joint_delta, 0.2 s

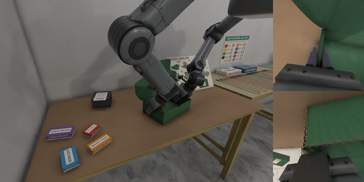R joints 50 11 -122 90 -29 -69 -32, 330 -21 35, 54 -1 -84, 0 100 -2, 13. L joints 30 48 -105 102 25 -57 -102, 337 225 37, 54 7 -84, 1 -100 -8, 17. Torso joints 618. Base. Camera -126 685 461, 72 -56 -41, -62 -78 -1

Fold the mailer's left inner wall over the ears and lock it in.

R502483468489525480504487 L497475462464570514474497 T498 B500500500
